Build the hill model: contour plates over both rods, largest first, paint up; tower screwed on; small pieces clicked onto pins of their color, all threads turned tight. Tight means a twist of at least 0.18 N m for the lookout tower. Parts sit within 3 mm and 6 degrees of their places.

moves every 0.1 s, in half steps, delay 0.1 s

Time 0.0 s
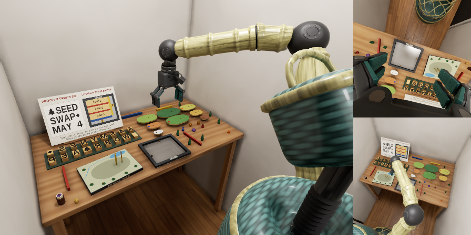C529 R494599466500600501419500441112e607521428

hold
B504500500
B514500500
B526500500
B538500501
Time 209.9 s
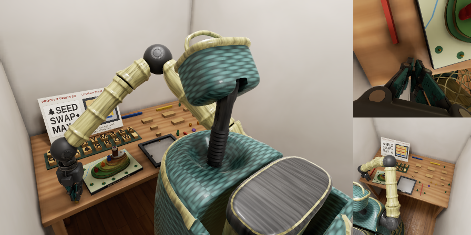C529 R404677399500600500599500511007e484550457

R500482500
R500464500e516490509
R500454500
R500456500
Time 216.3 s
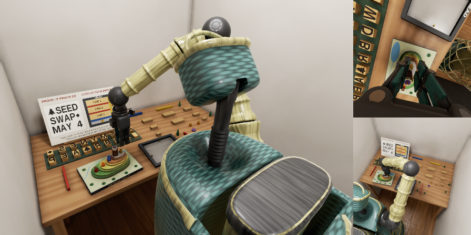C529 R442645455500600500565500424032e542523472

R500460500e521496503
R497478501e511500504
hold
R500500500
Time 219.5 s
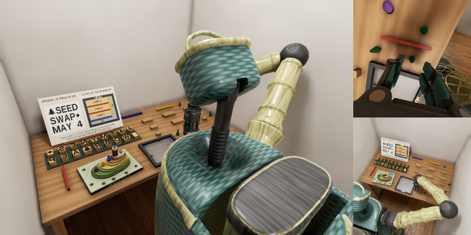C529 R529664503499600500559500419048e631546482

R500508500
hold
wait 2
R498500499
hold
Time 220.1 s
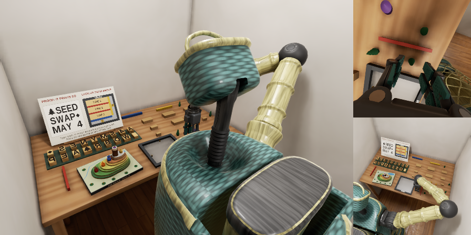C529 R529665503500600500559500419048e629545482

R500500500
hold
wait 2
R497526501500500500480
R499552502e480516528
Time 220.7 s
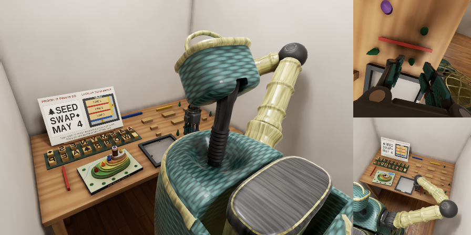C529 R529665503500600500559500419048e630545482

R499554502
R500538500
R499518497
hold
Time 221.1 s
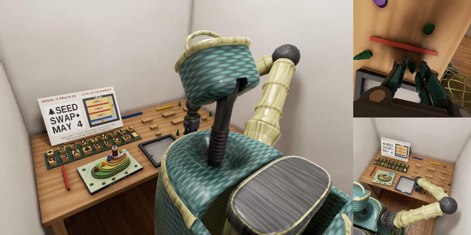C529 R529676503500600500559500419028e625548488

hold
R500500500500500500472
hold
hold
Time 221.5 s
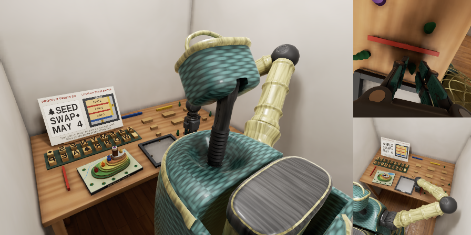C529 R528676503500600500559500419026e624548488

hold
R500496500
R500482500
R500464500
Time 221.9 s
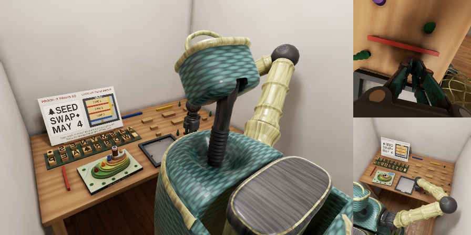C529 R529676503500600500559500419012e625547487

R498454499e525494480
R498454499
R500472500
hold
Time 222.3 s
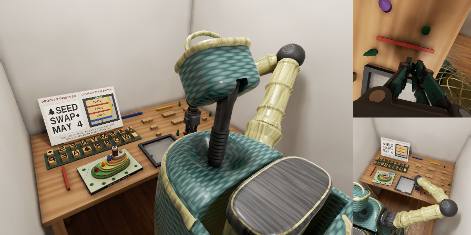C529 R529666503500600500559500419012e629546483

hold
hold
R472492484500502500500
R442484469500504500500
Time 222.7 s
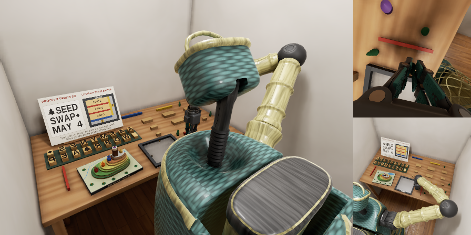C529 R528666503500600500559500419012e627545483

R413476458500506500500e412458510
R400472450500510500500e401458508
R397470446499512502500
R395470445499512502500
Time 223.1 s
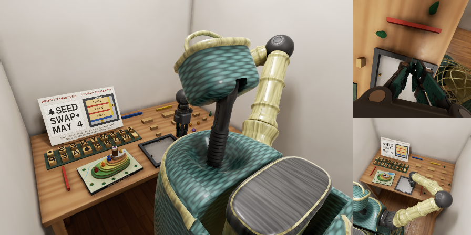C529 R509661494501600501554500416012e605534484

R393470446499512502500e392462492
R390470447499512502500e395468491
R392470448499512502500e396472485
R393470446499514502500
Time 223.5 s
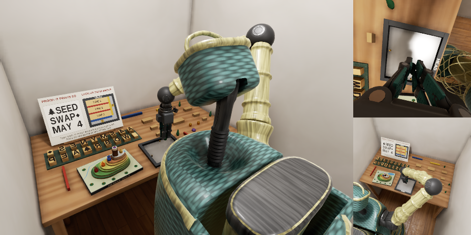C529 R486655482501600501546500411012e580526481

R393470446499514502500
R391470445499514502500
R393470446499514502500e405486474
R393470446499514502500e407492473
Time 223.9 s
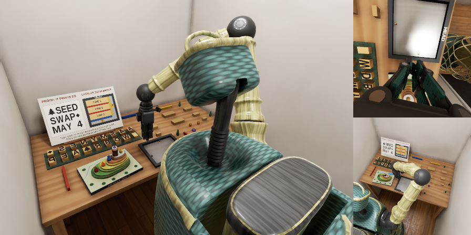C529 R463648470501600500537500407012e558521474

R392470448499514502500e409494467
R390472447499514502500e409496462
R391476445499514502500e407500461
R393486446499514502500e405506460
